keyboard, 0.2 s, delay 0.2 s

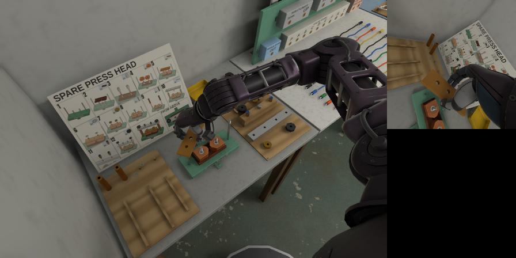R -41 568 376, 8 100 -2, -93 8 36, 36, tips 13 15 105, 20 64 105, 5 63 105, -9 35 48, -18 34 43. Base. Camera 741, -5 81 58, 100 6 0

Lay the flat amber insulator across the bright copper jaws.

> d17 f13 w12 i2 e10 j2 x15
